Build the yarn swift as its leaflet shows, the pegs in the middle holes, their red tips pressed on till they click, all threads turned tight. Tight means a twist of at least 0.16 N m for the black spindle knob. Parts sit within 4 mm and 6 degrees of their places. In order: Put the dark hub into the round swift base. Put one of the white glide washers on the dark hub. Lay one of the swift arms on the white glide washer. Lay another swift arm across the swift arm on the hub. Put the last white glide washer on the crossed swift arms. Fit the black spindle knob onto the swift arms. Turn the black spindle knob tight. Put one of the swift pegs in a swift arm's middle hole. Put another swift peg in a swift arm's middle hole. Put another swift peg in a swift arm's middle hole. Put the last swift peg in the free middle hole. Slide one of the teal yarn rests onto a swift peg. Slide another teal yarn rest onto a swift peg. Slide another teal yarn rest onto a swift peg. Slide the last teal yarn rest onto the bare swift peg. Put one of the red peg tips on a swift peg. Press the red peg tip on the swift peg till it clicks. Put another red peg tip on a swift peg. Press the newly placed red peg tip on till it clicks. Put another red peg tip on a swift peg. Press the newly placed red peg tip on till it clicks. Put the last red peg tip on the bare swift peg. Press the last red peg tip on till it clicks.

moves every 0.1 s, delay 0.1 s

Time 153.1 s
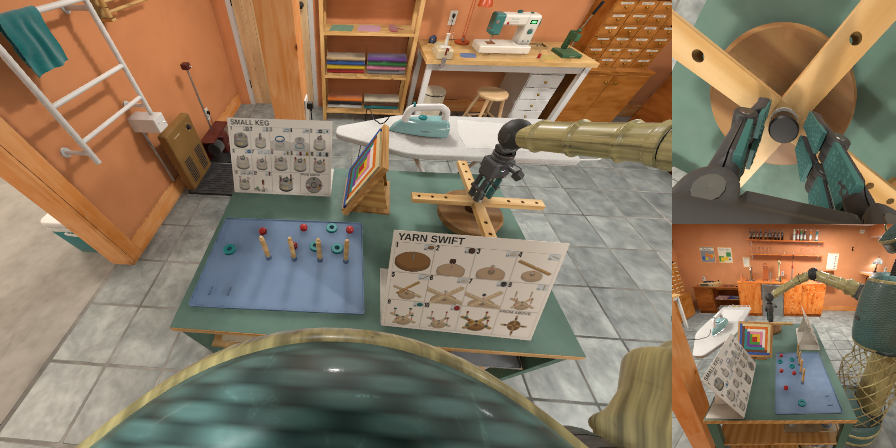C550 R634658419499600499412499452040e657552312 E503550

R499499500500448500500
R499500499501448500500
R499499500500448500500
R500499500500449500500
R499499500500450501500
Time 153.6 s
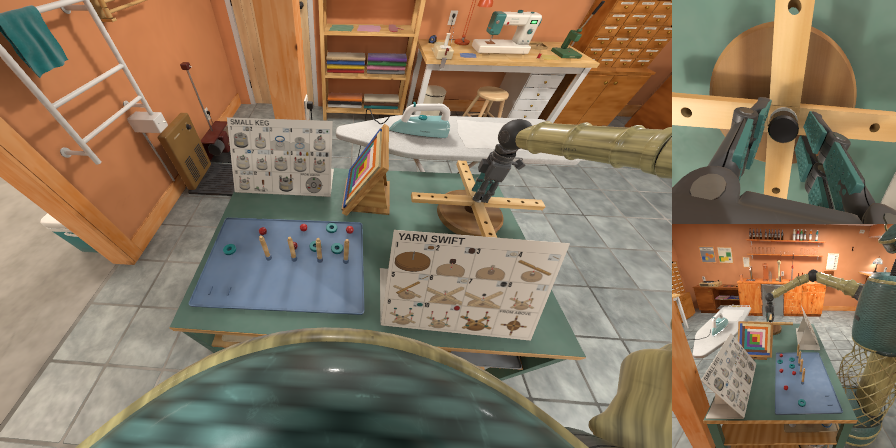C550 R634658419500600500490500400040e658555311 E503550

R499501499500449501500
R499500500500448500500
R499499500500449500500
R499499500500449500500
R499499499500454500500
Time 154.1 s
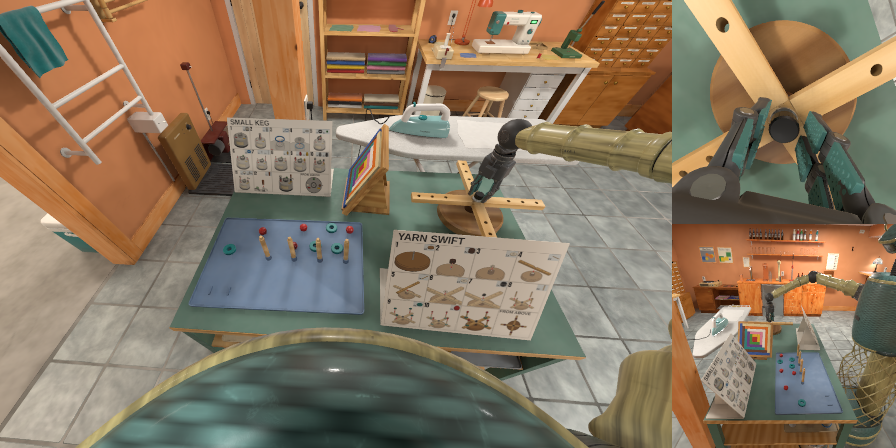C550 R634658419499600500575500434040e660558309 E503550

R499500499500464500500
R499499500500477500500
R499499500500490500500
hold
hold
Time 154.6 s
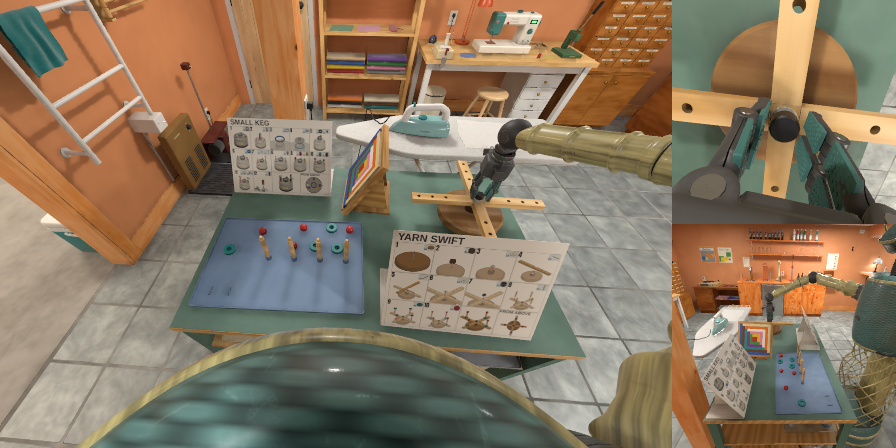C550 R634658419500600500597500475040e660559309 E503550

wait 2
R500500500
R500500500501500500485
hold
R500499500500500500500
hold
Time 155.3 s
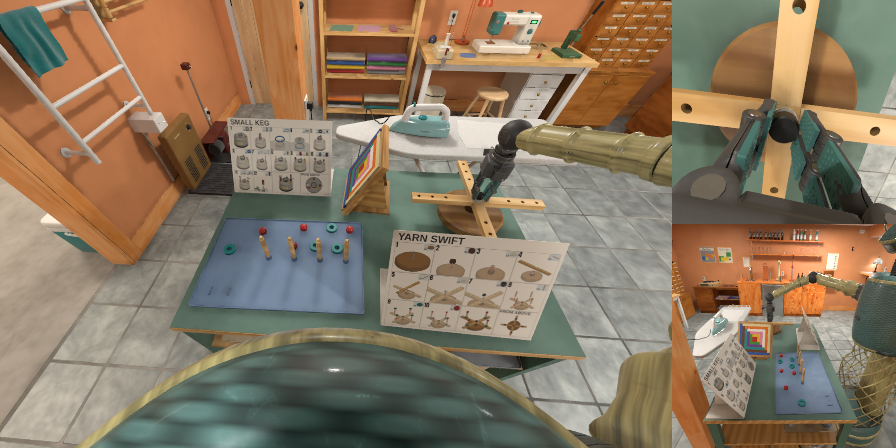C550 R634658419499600500597501475029e660559309 E503550

R500499500500502500500
R500499500500511500495
R500499500500522500500
R500499500500536499500
R500499500500545499500
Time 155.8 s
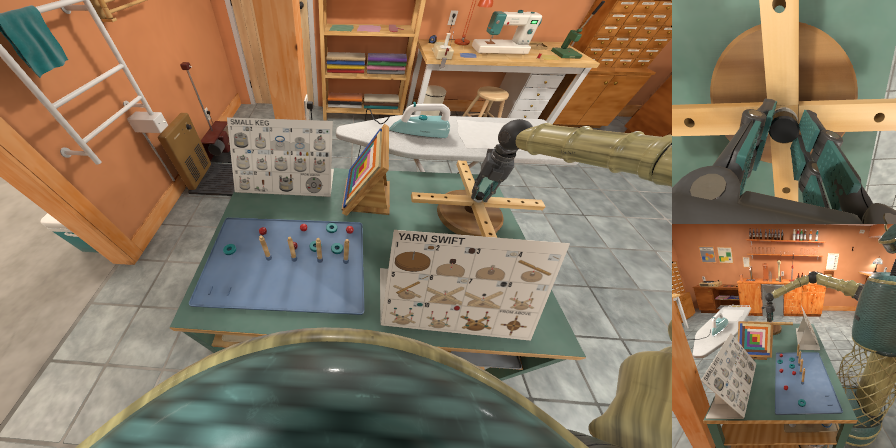C550 R635658419500600500584500446029e660558309 E503550

R499499500500496500500
hold
hold
hold
hold
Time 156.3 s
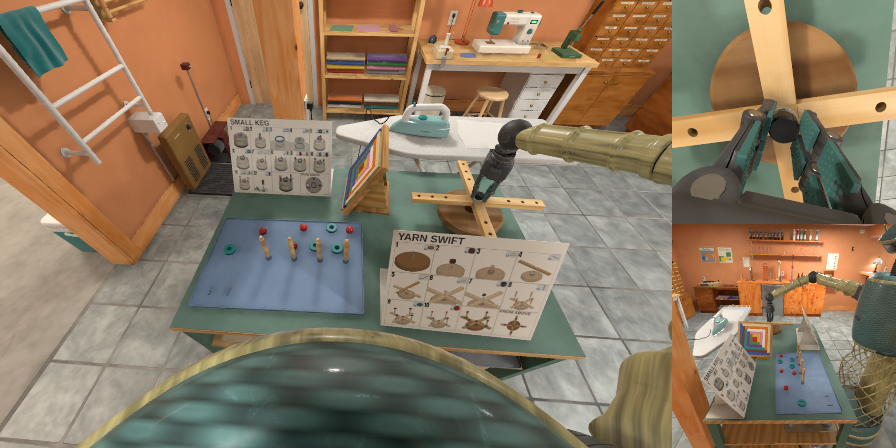C550 R634658419499600500586501450029e660559309 E503550

R500499500500505500500
R500499500500510500500
R500499500500512500500
R500499500500512500500
R500499500500508500500
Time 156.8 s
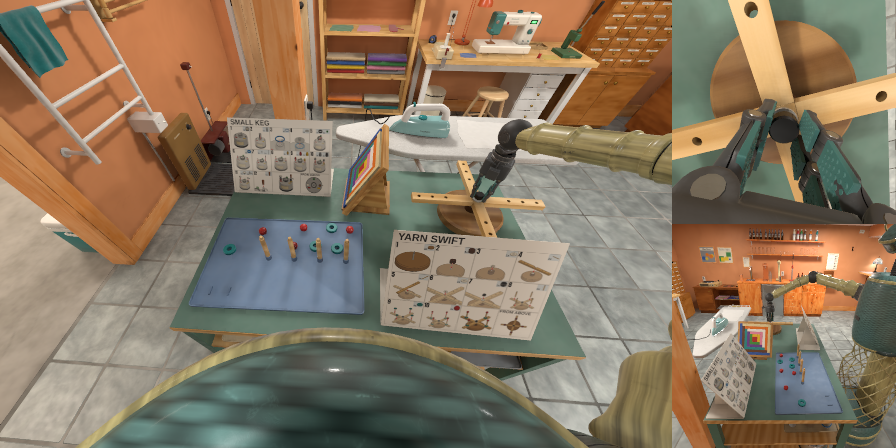C550 R634658419499600500578501437029e660558309 E503550

hold
hold
R499499500500511500500
R500499500500524500500
R500499500500537499500
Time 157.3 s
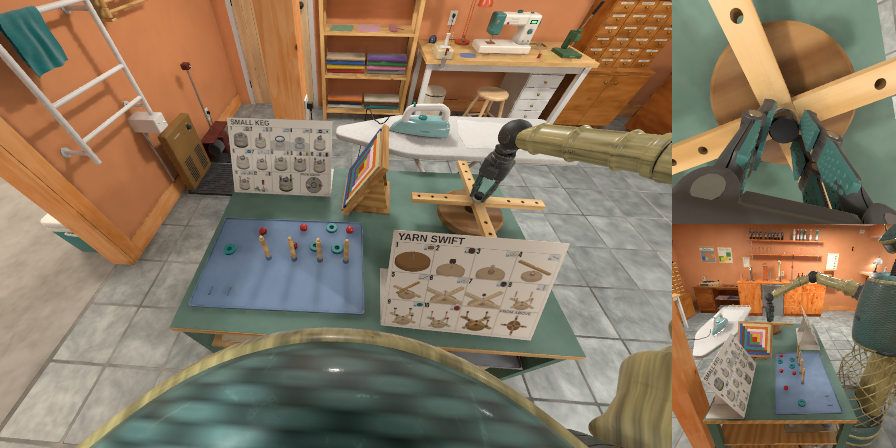C550 R634659419499600500564501423029e659558310 E503550

R500499500500546499500
R500499500500550500500
R500499500500551500500
R500499500500551499500
R500499500500551499500
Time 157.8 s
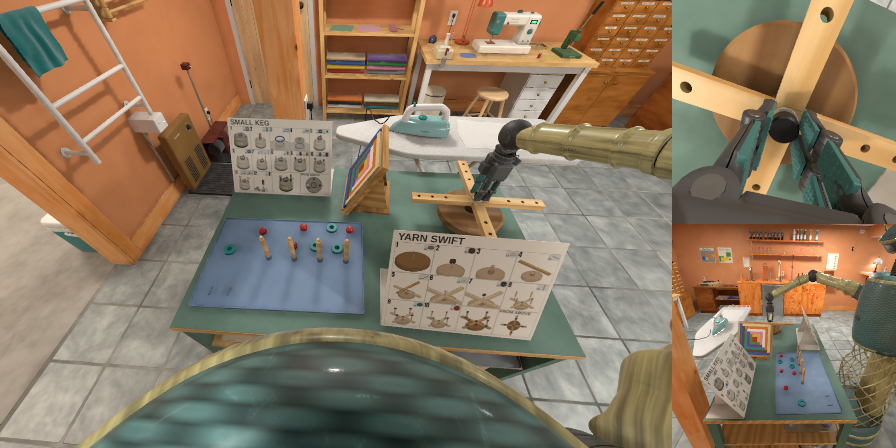C550 R634659419499600500479500402029e658554311 E503550

R500499500500552499500
R500499500500552499500
R500499500500552499500
R500499500500553500500
R500499500500554500500
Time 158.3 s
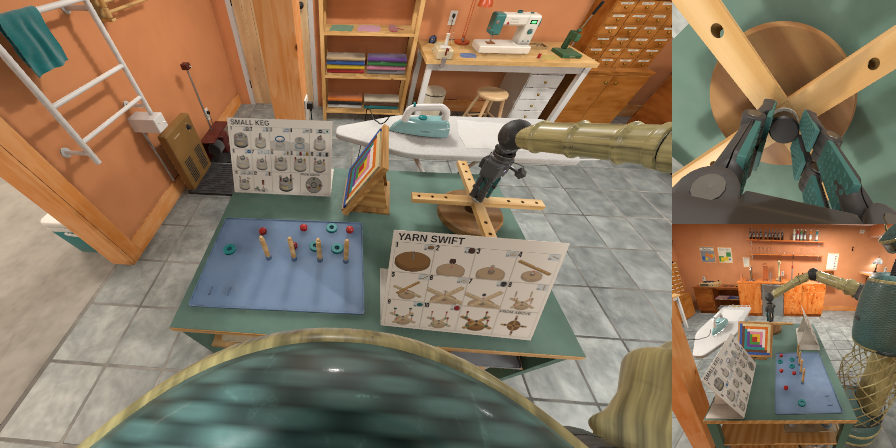C550 R634659419499600500408499462029e656551312 E503550

R500499500500554499500
R500499500500553499500
R500499500500554499500
R500499500500554499500
R500499500500553499500
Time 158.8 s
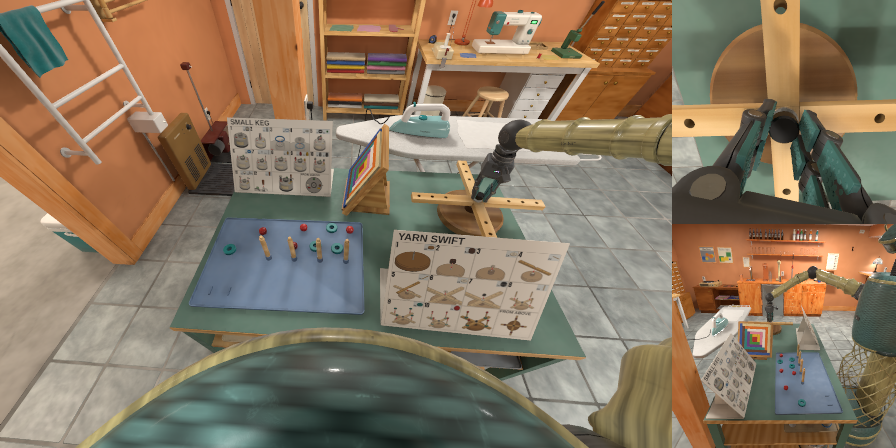C550 R634659419499600500418499557029e654546314 E503550

R500499500500553499500
R500499500499554499500
R500499500499554499500
R500499500500554499500
R500499499500554499500
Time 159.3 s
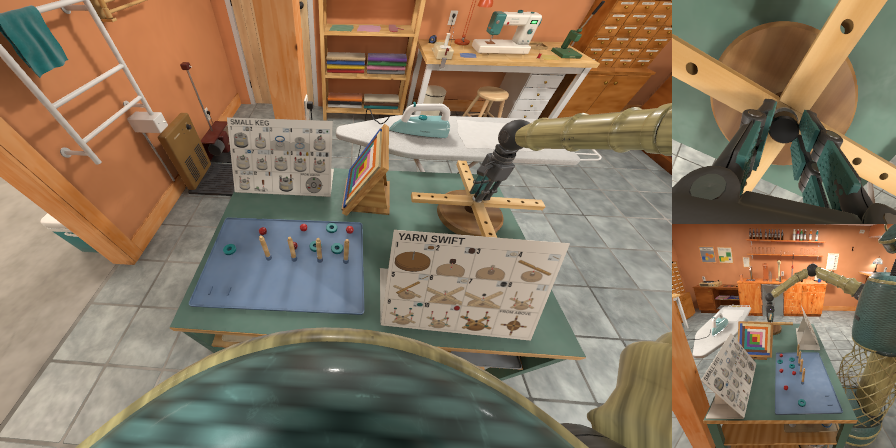C550 R634659419499600500503500600029e650540316 E503550

R500499499500554499500
R500499499499555499500
R500499500499554499500
R500499499500547499500
R501499499500536500511
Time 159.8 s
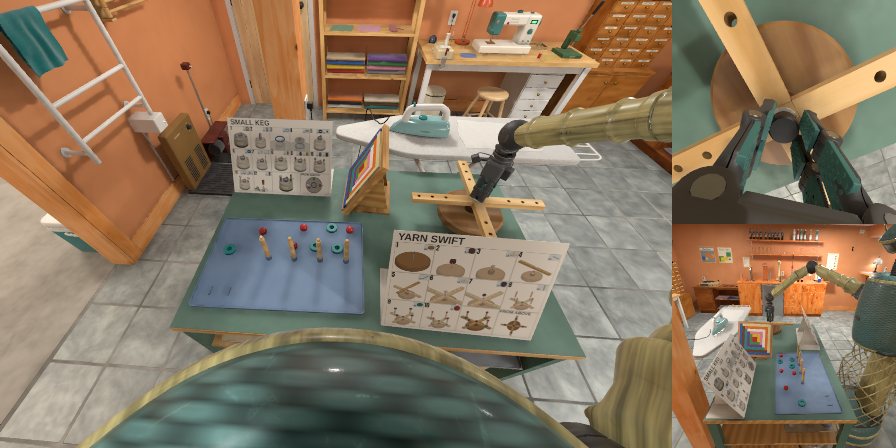C550 R634659419499600501584500554029e643533320 E503550

R501499499500522500500
hold
hold
hold
R499500500499494500500
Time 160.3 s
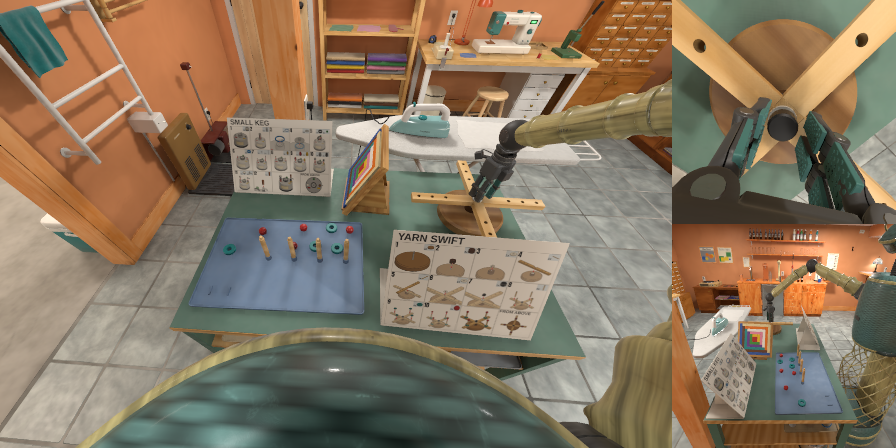C550 R635659419499600501593501537040e642532320 E503550

R499500500499484500500
R499500500500471500500
R499499500501460500500
R500499499500454500500
R500499499500451500500
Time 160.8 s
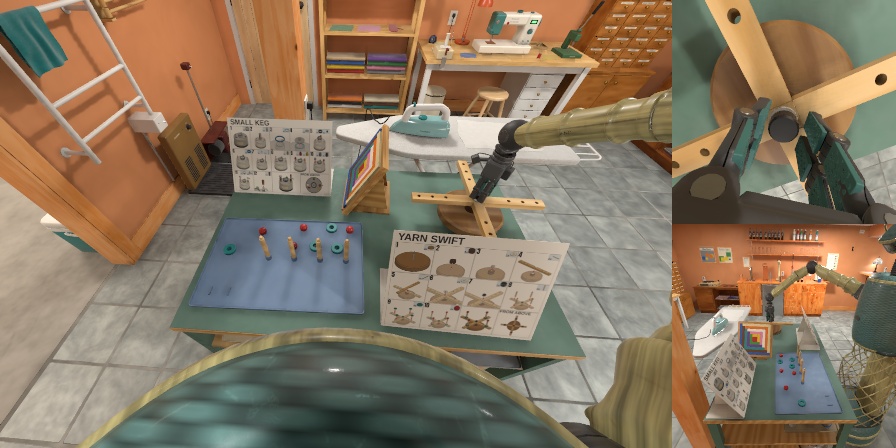C550 R635659419500600500558500582040e646536318 E503550

R499500500500451500500
R499500500500451500500
R499499500500452501500
R499500500500452501500
R499500500500451500500
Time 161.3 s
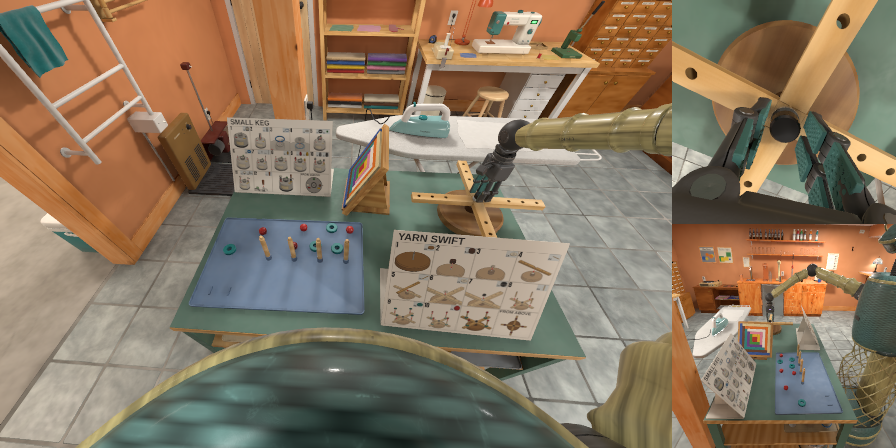C550 R634659419499600500472500596040e651543315 E503550

R499500500500451500500
R499499500500457500500
R499499500500467500500
R499499499500480500500
hold
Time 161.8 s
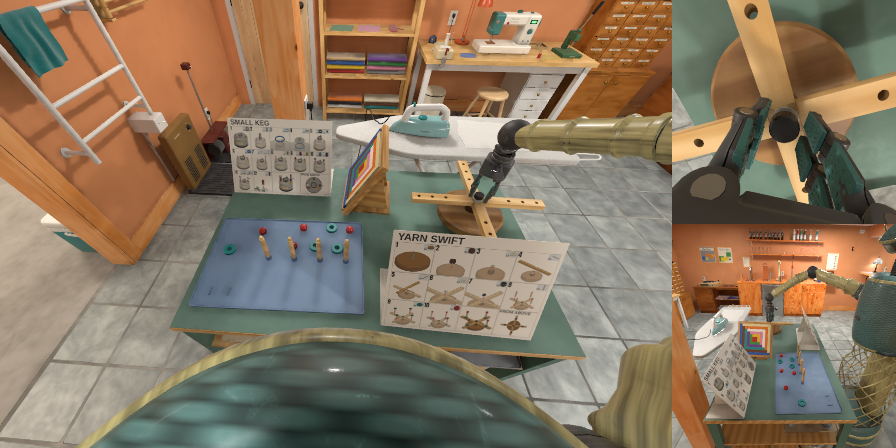C550 R634659419500600500417500556040e654547314 E503550

hold
R500500500500500500500
hold
R499499500
R498499500501500500485
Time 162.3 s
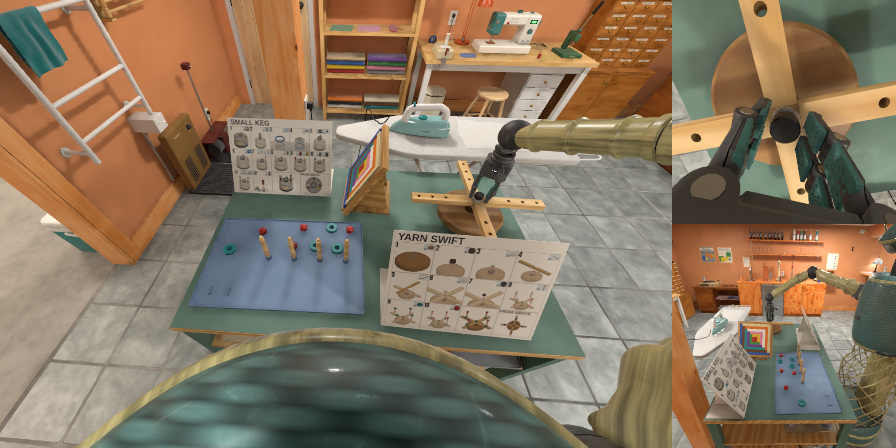C550 R634659419500600500417500555040e654547314 E503550

R499499500
R500499499500500500500
R499499500
R499499500500502500500
R499499500500510500495
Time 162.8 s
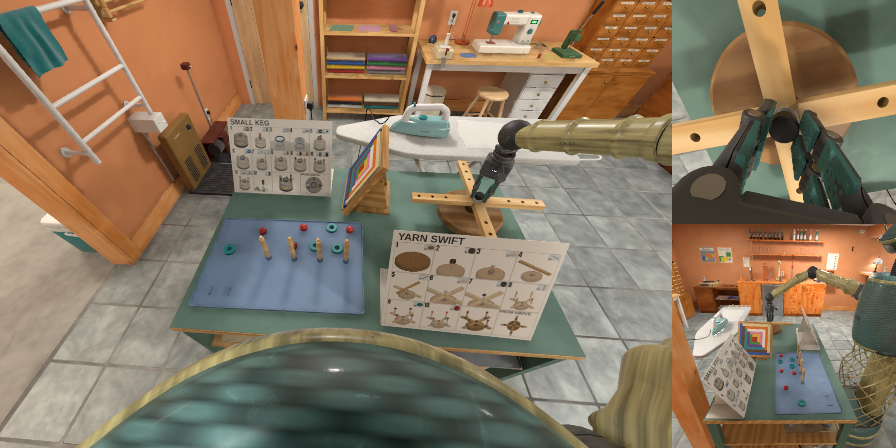C550 R634659419499600500417499556029e654547313 E503550

R499499500500521500500
R499499500500534500500
R500499500500544500500e492488505
R500499500500548500500
R499499500500549499500
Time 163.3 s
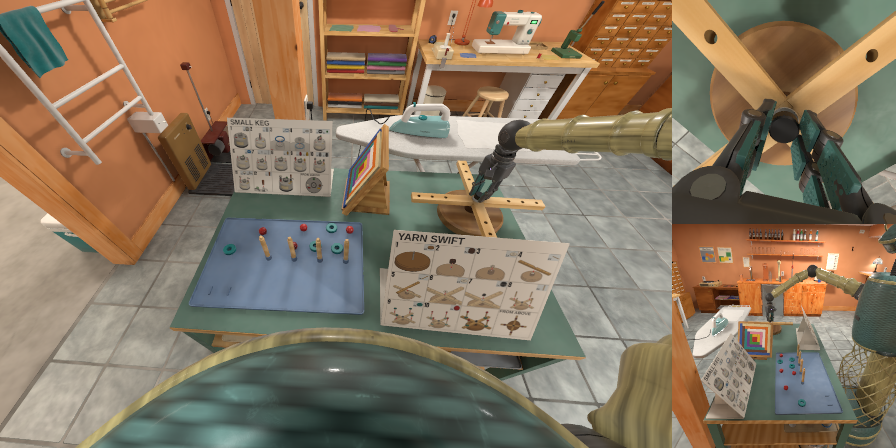C550 R634659419499600500468499595029e651543315 E503550

R499499500500550499500
R500499500500547500500
R500499500500535500500
R500499500500523499500
R500499500500518499500
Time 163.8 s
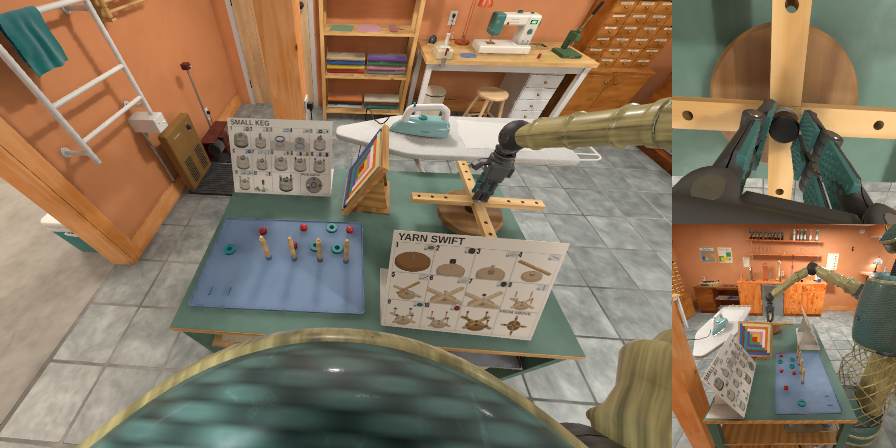C550 R634659419499600501538500592029e648538318 E503550

R500499500500517500500
R500499500500516500500
R500499500500518499500
R500499500500530499500
R500499500500540500500
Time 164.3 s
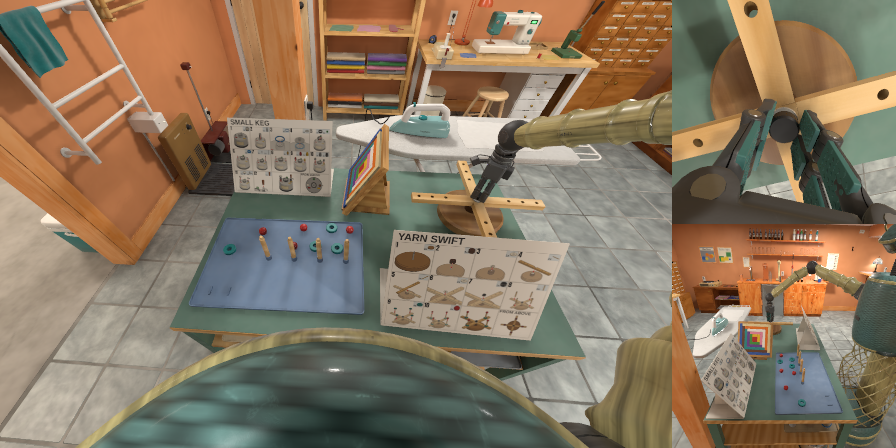C550 R634659419499600500571500571029e645535319 E503550

R500499500500537500500
R500499500500528499511
R500499500500515499500
R499499500500505500500
hold
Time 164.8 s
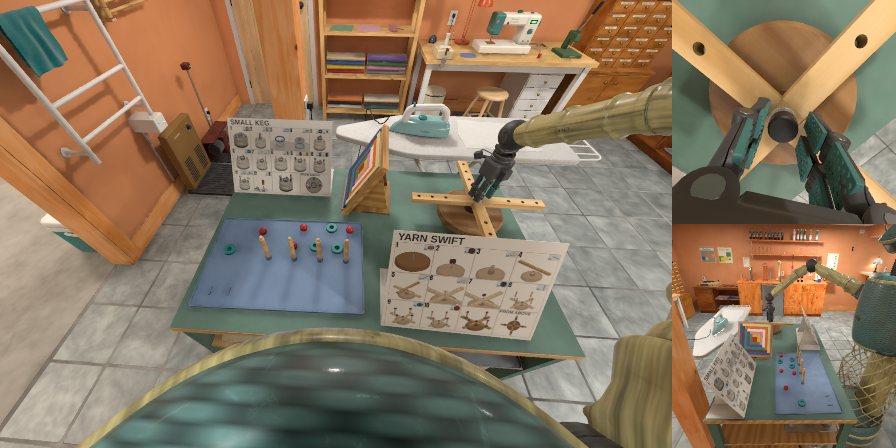C550 R634659419500600501594500535040e641532321 E503550

R500500499500498500500
R500500499500489500500
R499499499500477500500
R499499500500463500500
R499499500500452500500
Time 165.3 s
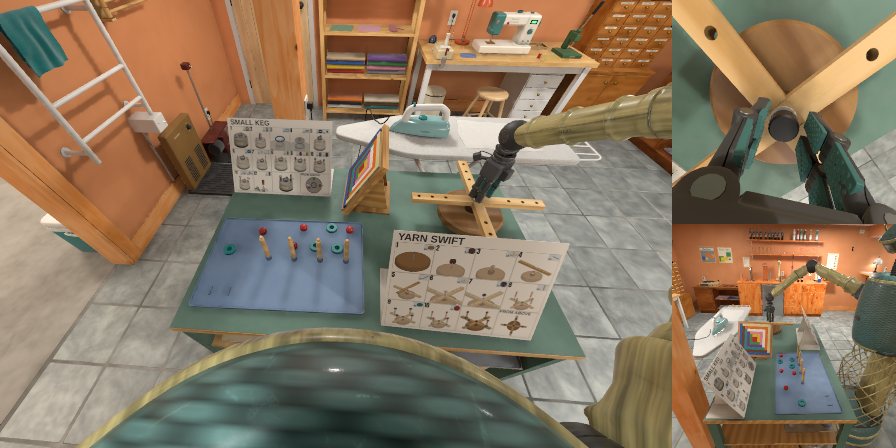C550 R634659419499600500578500563040e644534319 E503550

R499500500500447500500
R499500500500446500500
R499500500500446500500
R499499500500446500500
R499500499500447500500
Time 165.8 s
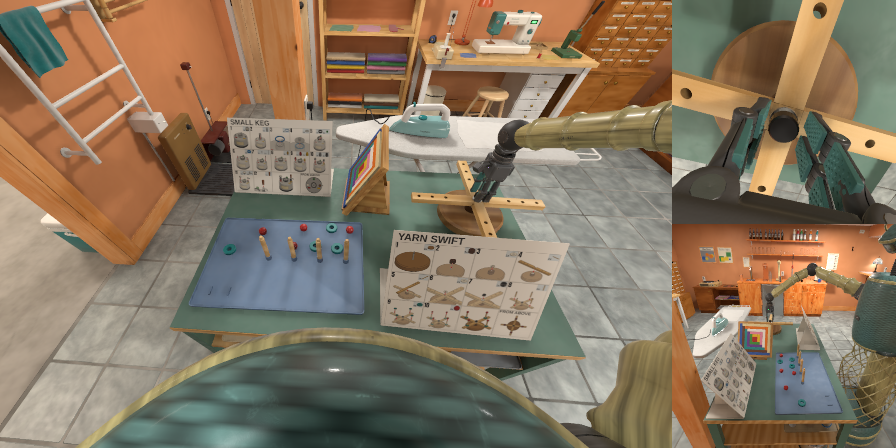C550 R634659419500600500489500599040e650542316 E503550

R499499500500447500500
R499499500500447500500
R500500500500446500500
R499500500500446501500
R499500500500446501500
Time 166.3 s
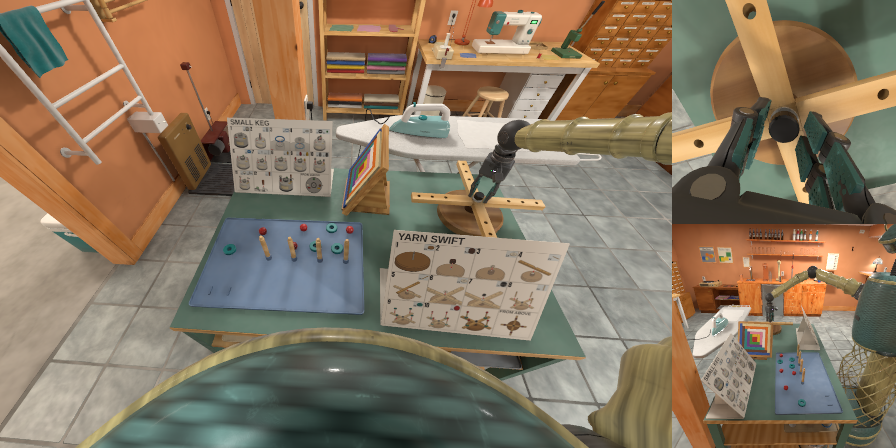C550 R634659419499600500411499545040e654547313 E503550

R500500500500447500500
R500499500500447500500
R499499499500446500500
R499499500500446500500
R499499500500447500500
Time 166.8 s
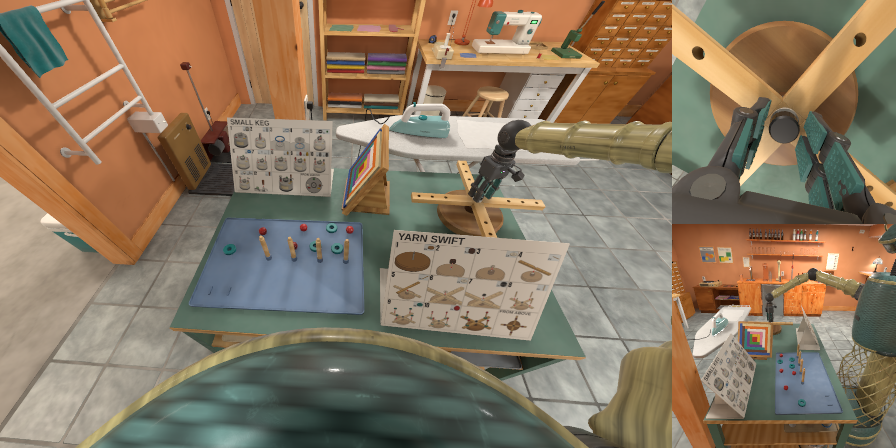C550 R634659419500600500414500450040e657552312 E503550

R499500500500448500500
R499500499500449500500
R499499500500449500500
R499499500500449500500
R499500500500449500500
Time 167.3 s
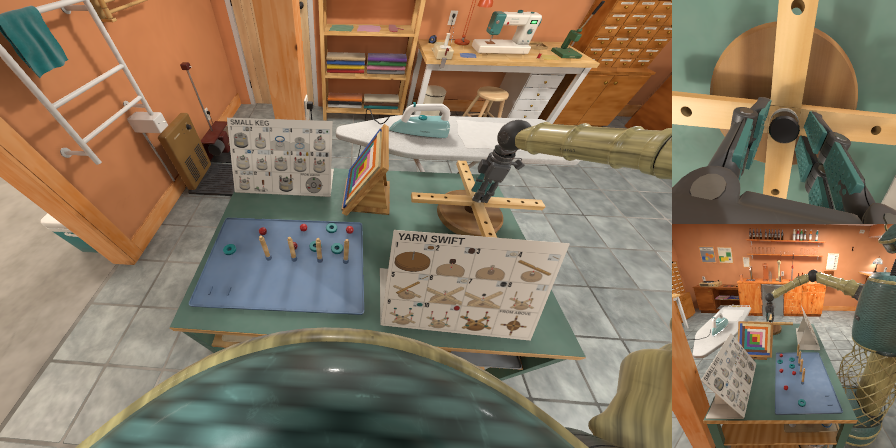C550 R634659419500600500492500400040e659556310 E503550

R499500499500449500500
R499499500500449500500
R500499500499449500500
R499499500499449500500
R499500500500454500500
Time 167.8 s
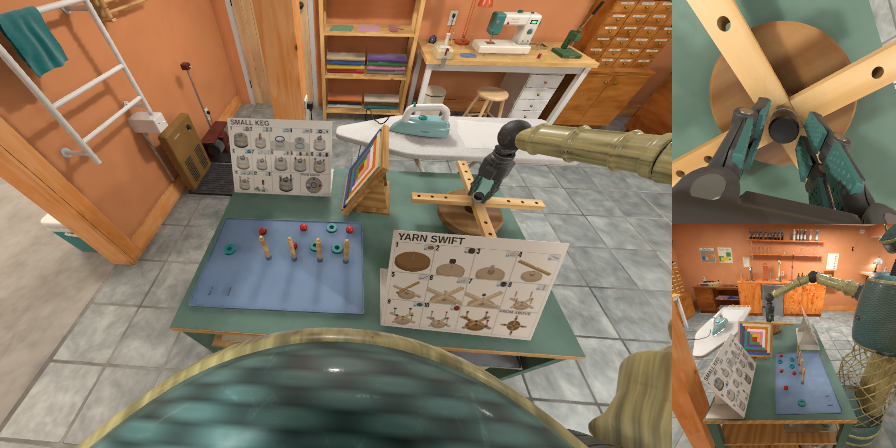C550 R634659419500600500576500435040e660558310 E503550

R499500499500464500500
R499499499500477500500
R499499500500490500500
hold
R499499500500500500500
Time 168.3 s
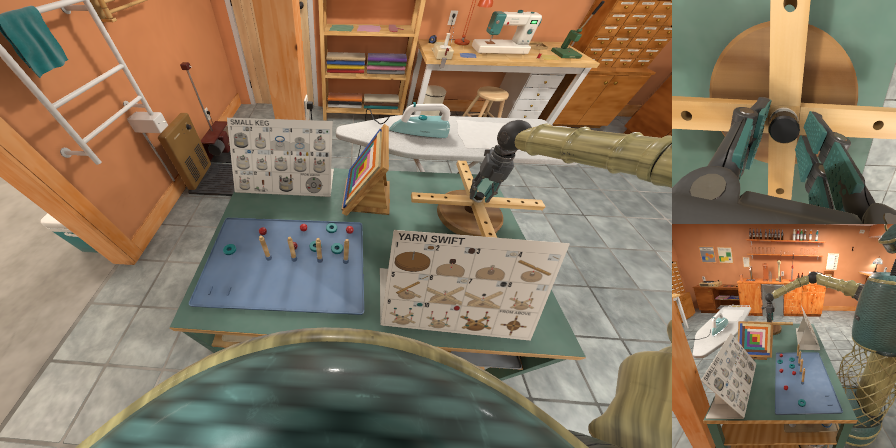C550 R634659419500600500595500468040e660560309 E503550

hold
hold
R500498500
R500498500500500500485
hold
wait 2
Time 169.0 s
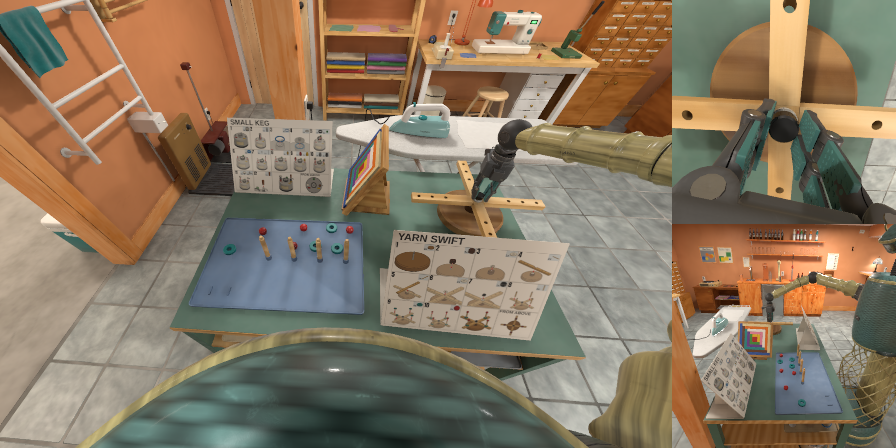C550 R634659419499600500595501468030e660559309 E503550

R499500500500506500500
R499500500500517500495
R499500500500530500500
R499500500500541500500
R499500500500549499500
